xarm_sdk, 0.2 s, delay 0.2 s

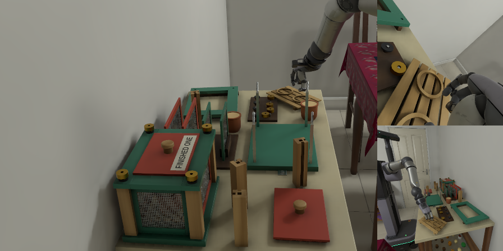R 423 -607 45, 15 6 -99, 35 -94 0, 31, tips 12 10 91, 13 69 91, 5 37 62, -8 34 56. Base. Camera 493 913 661, 20 -88 -44, -98 -18 -9
arm.set_servo_cartesian([422.5, -607.4, 45.3, -179.8, -9.4, 20.7])
arm.set_gripper_position(323)
arm.move_thumb(12.4, 9.7, 91.2)
arm.move_index(13.0, 69.0, 91.2)
arm.move_middle(5.2, 36.7, 62.1)
arm.move_ring(-8.5, 33.7, 55.6)
base.move(0.0, 0.0, 0.0)

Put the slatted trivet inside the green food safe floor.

arm.set_servo_cartesian([435.2, -609.5, 43.4, -179.9, -10.2, 36.9])
arm.set_gripper_position(325)
arm.move_thumb(12.4, 9.8, 91.0)
arm.move_index(13.1, 68.9, 91.2)
arm.move_middle(5.2, 36.7, 62.0)
arm.move_ring(-8.4, 33.8, 55.7)
base.move(-0.1, 0.0, 0.0)
